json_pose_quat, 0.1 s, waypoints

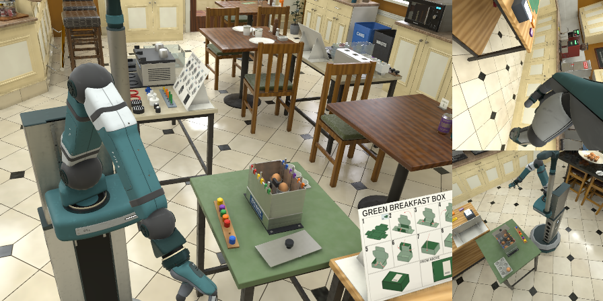R 590 105 252, 41 -36 -84, 66 75 0, 27, tips 15 17 124, 15 76 125, 6 43 74. Base. Camera 1088 -153 1033, -73 46 -51, 51 86 5
{"arm": {"position": [0.590, 0.105, 0.252], "rotation": [0.265, 0.339, 0.897, -0.100], "gripper": 0.027, "thumb": [0.015, 0.017, 0.124], "index": [0.015, 0.076, 0.125], "middle": [0.006, 0.043, 0.074]}, "base": [0.000, 0.000, 0.000]}

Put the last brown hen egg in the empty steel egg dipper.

{"arm": {"position": [0.589, 0.106, 0.253], "rotation": [0.266, 0.340, 0.897, -0.101], "gripper": 0.028, "thumb": [0.014, 0.017, 0.124], "index": [0.015, 0.075, 0.125]}, "base": [0.025, 0.000, 0.041]}
